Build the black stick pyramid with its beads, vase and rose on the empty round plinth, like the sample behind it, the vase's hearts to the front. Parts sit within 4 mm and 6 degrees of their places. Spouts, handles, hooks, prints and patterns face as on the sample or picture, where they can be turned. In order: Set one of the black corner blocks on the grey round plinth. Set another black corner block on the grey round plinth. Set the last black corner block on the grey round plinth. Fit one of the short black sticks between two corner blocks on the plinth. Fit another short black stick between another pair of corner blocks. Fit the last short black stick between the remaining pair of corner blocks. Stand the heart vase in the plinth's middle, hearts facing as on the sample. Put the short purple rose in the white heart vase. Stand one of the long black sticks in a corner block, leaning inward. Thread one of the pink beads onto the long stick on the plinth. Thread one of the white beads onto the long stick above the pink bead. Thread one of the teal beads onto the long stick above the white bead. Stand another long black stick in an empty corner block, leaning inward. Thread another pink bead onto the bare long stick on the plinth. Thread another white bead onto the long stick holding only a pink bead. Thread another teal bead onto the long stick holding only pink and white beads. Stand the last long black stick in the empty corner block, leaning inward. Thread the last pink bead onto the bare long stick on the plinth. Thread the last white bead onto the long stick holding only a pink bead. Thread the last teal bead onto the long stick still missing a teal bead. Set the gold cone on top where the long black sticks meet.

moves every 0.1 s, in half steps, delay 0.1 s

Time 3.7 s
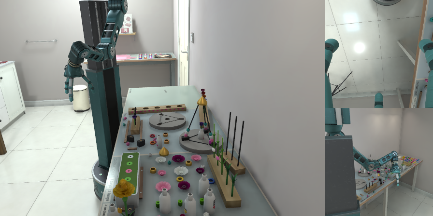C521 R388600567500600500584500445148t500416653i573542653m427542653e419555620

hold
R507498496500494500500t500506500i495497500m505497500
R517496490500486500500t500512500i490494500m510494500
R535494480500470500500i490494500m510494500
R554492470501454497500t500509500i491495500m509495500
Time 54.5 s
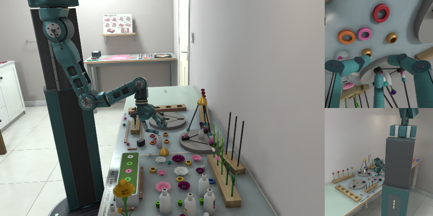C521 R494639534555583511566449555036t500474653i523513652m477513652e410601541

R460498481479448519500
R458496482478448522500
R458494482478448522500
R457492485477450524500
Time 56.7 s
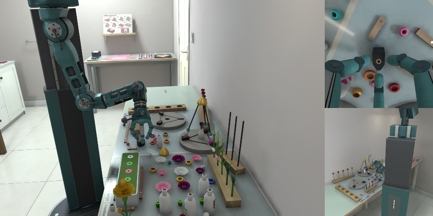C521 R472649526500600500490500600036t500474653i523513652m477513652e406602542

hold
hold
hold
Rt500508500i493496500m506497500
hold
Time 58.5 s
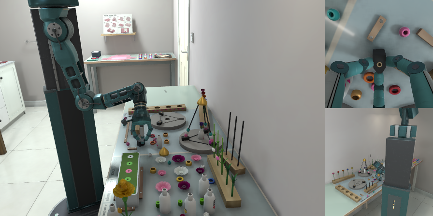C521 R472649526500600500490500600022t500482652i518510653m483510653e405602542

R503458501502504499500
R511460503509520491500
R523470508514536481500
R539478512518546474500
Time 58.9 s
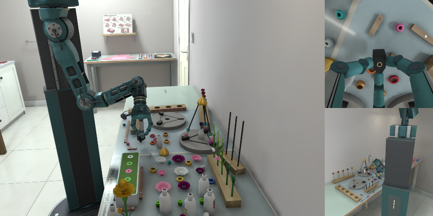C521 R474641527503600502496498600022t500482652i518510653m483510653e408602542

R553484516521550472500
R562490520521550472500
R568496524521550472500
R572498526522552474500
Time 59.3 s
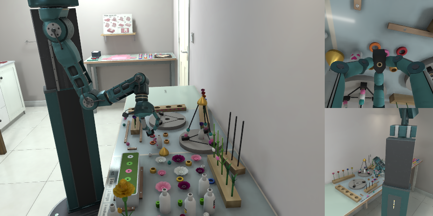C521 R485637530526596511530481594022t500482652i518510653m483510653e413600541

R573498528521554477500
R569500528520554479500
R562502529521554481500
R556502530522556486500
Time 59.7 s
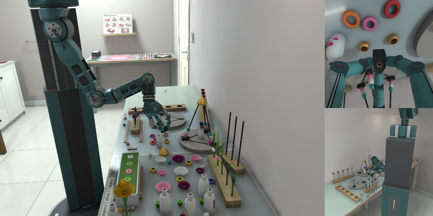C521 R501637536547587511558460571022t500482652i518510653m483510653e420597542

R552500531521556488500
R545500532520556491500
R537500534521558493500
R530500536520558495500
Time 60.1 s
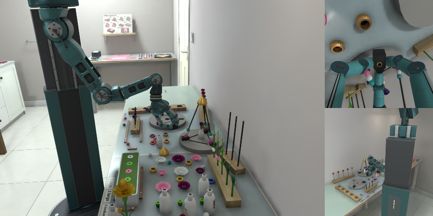C521 R513637543558581502576445535022t500482652i518510653m483510653e428594544

R525500536522558499500
R521498537522558502500
R515498540522558502500
R513498543520558503500
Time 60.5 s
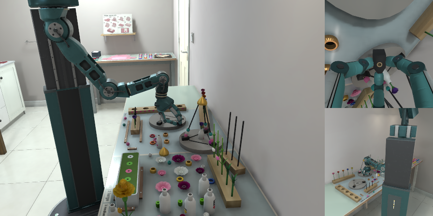C521 R519637551557582489581442490022t500482652i518510653m483510653e435589547

R508498543521558504500
R508498543522558506500
R508498546522558506500
R508498546522556506500
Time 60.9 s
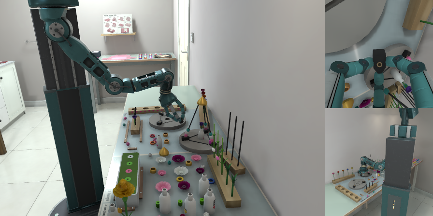C521 R521637560547586479569449448022t500482652i518510653m483510653e441584551

R508498546522556506500
R507498544522558506500
R505498545522558506500
R505498545522556506500
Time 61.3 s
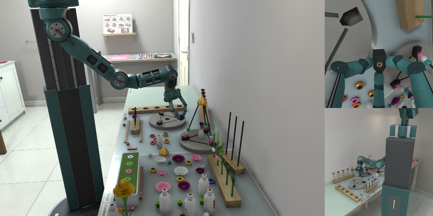C521 R522637571532591475541463416022t500482652i518510653m483510653e446579555

R505496545522556506500
R503496542522556506500
R502500540523556508500
R503504537523556508500
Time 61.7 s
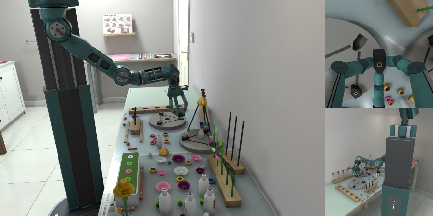C521 R523637581517596480503479402022t500482652i518510653m483510653e449576558

R502508533523556508500
R500516525522556511500
R501520518521552509500
R503518510515538506500
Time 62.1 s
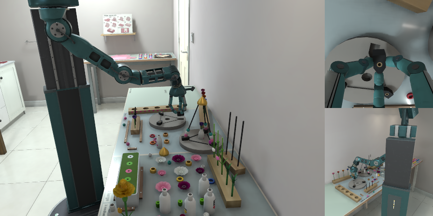C521 R523639588504600492462494408022t500482652i518510653m483510653e451574559

R500514504509524504500
R501506502505512502500
hold
hold
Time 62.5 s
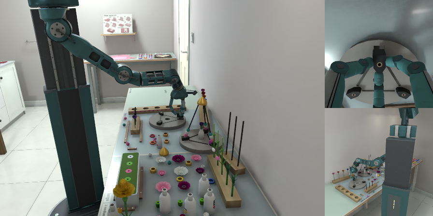C521 R523642590499600500444500417022t500482652i518510653m483510653e450574558

R500504500497500499500
R501506502496502500500
R502508503494504501500
R503508501494504501500
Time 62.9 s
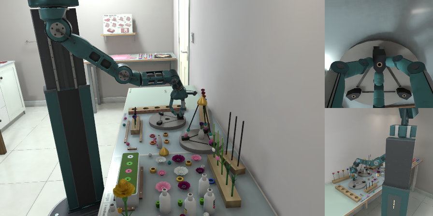C521 R523643590499600499443499418022t500482652i518510653m483510653e451574559

R503508501
R500508500
hold
R500504500
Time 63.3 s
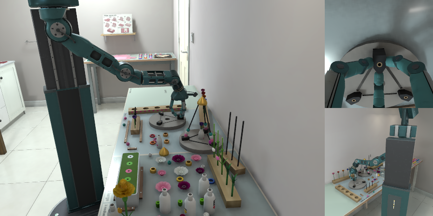C521 R524645590499600496442496419022t500482652i518510653m483510653e452572560

hold
R500502500
R500502500
R500504500
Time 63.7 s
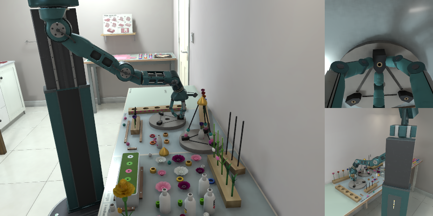C521 R524645590499600496442496419022t500482652i518510653m483510653e452571560

hold
hold
hold
R500506500
R500512500
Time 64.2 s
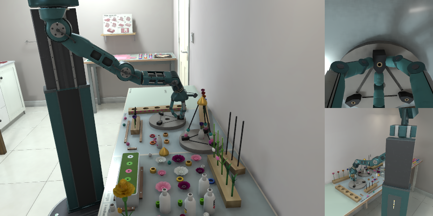C521 R524646590499600496442496419022t500482652i518510653m483510653e453571560

R500510500
R498506501
hold
hold
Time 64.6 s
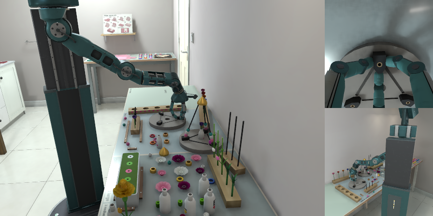C521 R524648590499600496441496419022t500482652i518510653m483510653e453570561

R500500500
hold
hold
Rt500500501i498499500m500500499
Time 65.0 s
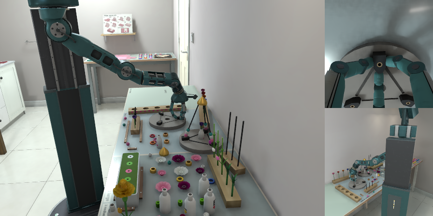C521 R524648590499600496442496419022t500482652i518510653m483510653e454570561

Rt500500501i499500500m500500499
Rt500500499i501500500m499500500
Rt500500499
Rt500499499i501501499m498501501
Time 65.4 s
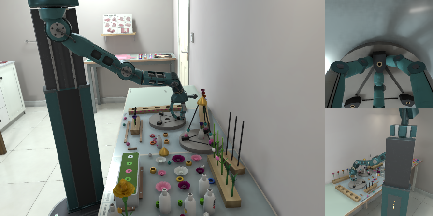C521 R524648590499600496442496419025t500480652i520511654m482510652e454570561

Rt500498499i501501499m497502500
Rt500497499i503502499m496502500
Rt500497500
Rt500499500
Rt500499501
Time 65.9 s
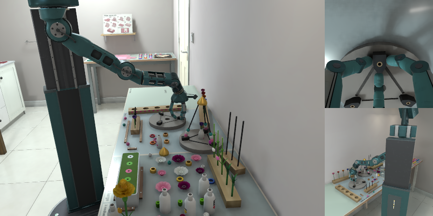C521 R524648590499600496442496419031t500477651i522513653m479512653e454570561

Ri499500500
Rt500499501
Rm501500500
R500498500
R500492500
R500482500
R500468500
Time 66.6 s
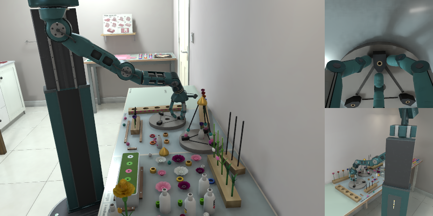C521 R524647590499600496442496419032t500476653i522513653m479512653e453570561

R493458499
R470458496501498502500
R442462496502494503500
R422466491502492503500
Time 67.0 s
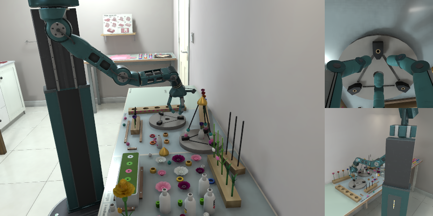C521 R520638590498600497443496418032t500476653i522513653m479512653e448576559

R407472490502490503500
R402474489502490503500
R402474489501492502500
R403474490501492502500
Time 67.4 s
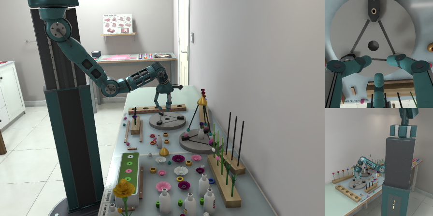C521 R500632588498600498448497414032t500476653i522513653m479512653e433590555

R402474489501492502500
R402474489503492501500
R403474490502492499500
R405480489500492500500
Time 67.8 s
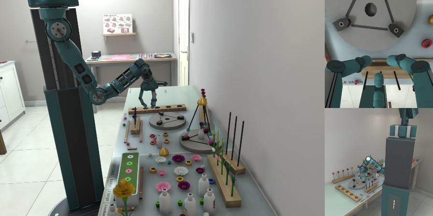C521 R479626586499600500453499411032t500476653i522513653m479512653e418598552

R409488489500492500500
R432502493501492502500
R458512494
R480512497500498500500
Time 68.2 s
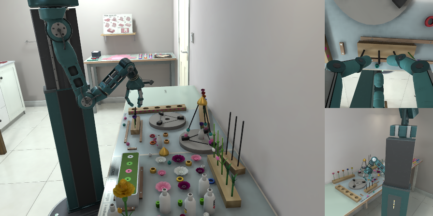C521 R462624584500600500458500409032t500476653i522513653m479512653e404602548

hold
hold
hold
R500504500t500502500i498499500m502499500
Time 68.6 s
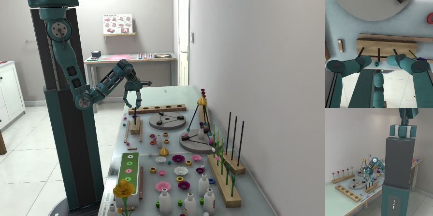C521 R460625583500600500459500409032t500476653i522513653m479512653e401603547

R500508500t500505500i495497500m505497500
R497510499t500505500
R497510499t500505500i495497500m505497500
R500512500t500504499i495497498m505497498
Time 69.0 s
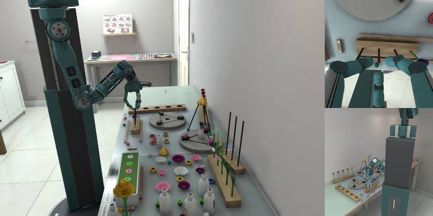C521 R460627583500600500459500409023t500480653i518510653m483510653e400603546

R500516500t500514493i482490490m517490490
R500528500t500504498i494497497m505497497
R499540498t500510495i487492492m513492492
R499540498t500495503i504502503m496502503
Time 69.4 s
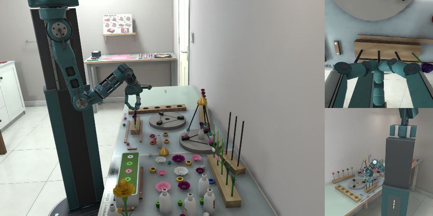C521 R460632583500600500459500409002t500489649i507504648m493504648e398603545

R500530500t500500501i500500501m500500501
R500516500t500501500m500500501
R500506500t500504498i496498498m504498498
Rt500505498i495497497m505497497
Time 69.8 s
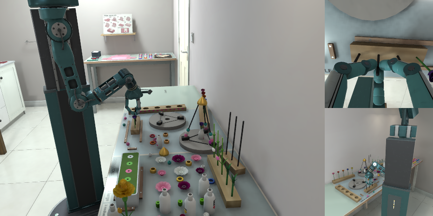C521 R460637583500600500459500409004t500488650i508505649m492505649e395603544

Rt500503499i496498498m504498498
Rt500500501i500500501m500500501
Rt500498501i502501502m498501502
Rt500498501i502501502m497501502
Rm499501501
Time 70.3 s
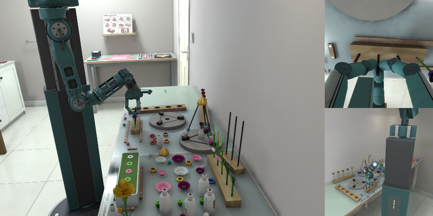C521 R460637583500600500459500409006t500487651i509505651m491505651e395604544

Rt500499501i503502501m497502501
Rt500497502i505503502m495503502
Rt500497501
hold
hold
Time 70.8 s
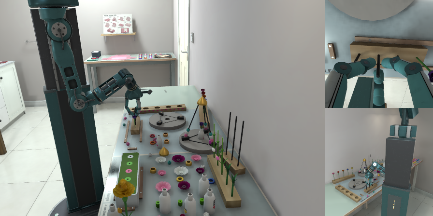C521 R460637583500600500459500409014t500484653i513508652m487508652e395604544

hold
hold
hold
hold
